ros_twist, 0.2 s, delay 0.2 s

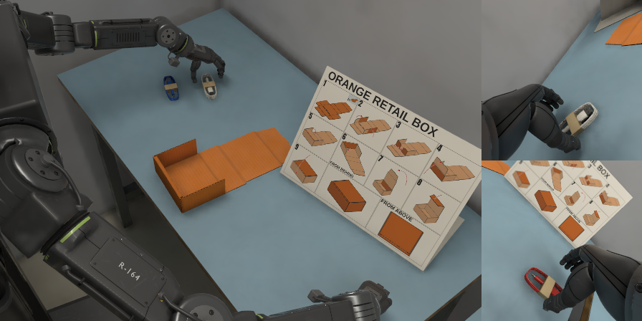R 579 -398 858, 2 3 -100, 88 47 3, 63, tips 12 1 105, 18 77 105, 3 77 106, -11 77 102, -24 79 90. L 570 411 844, 7 -1 -100, -98 18 -7, 63, tips 13 -1 105, 17 -77 105, 3 -77 105, -10 -78 102, -24 -79 90. Base. Camera 161 -747 1878, 27 60 -75, 91 -41 0

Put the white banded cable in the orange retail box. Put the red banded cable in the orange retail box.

right_twist: {linear: {x: 0.000, y: 0.002, z: 0.002}, angular: {x: 0.00, y: 0.00, z: 0.00}}
right_gripper: {position: 0.063}
right_thumb: {thumb_x: 0.000, thumb_y: 0.000, thumb_z: 0.000}
right_index: {index_x: 0.000, index_y: 0.000, index_z: 0.000}
right_middle: {middle_x: 0.000, middle_y: 0.000, middle_z: 0.000}
right_ring: {ring_x: 0.000, ring_y: 0.000, ring_z: 0.000}
right_little: {little_x: 0.000, little_y: 0.000, little_z: 0.000}
left_twist: {linear: {x: -0.001, y: -0.003, z: 0.002}, angular: {x: -0.01, y: 0.01, z: 0.02}}
left_gripper: {position: 0.064}
left_thumb: {thumb_x: 0.000, thumb_y: 0.000, thumb_z: 0.000}
left_index: {index_x: 0.000, index_y: 0.000, index_z: 0.000}
left_middle: {middle_x: 0.000, middle_y: 0.000, middle_z: 0.000}
left_ring: {ring_x: 0.000, ring_y: 0.000, ring_z: 0.000}
left_little: {little_x: 0.000, little_y: 0.000, little_z: 0.000}
cmd_vel: {linear: {x: 0.000, y: 0.000}, angular: {z: 0.00}}
